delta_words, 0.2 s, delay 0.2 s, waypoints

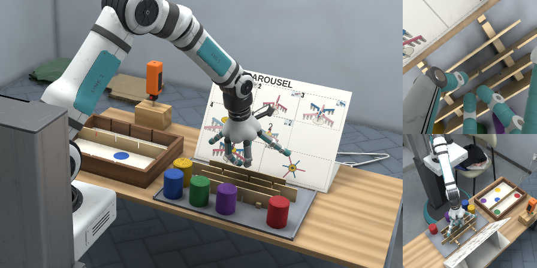R 169 824 1471, 18 97 16, -38 22 -90, 19, tips 0 -17 147, 113 -37 129, 10 14 147, -10 14 147, -113 -37 129. Camera 1257, 3 46 89, 100 -6 0

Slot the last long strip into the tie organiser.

R left 1 down 16 away 1 tipnear 6 tipleft 7t500500500i500500501m500500500r500500500l500500501
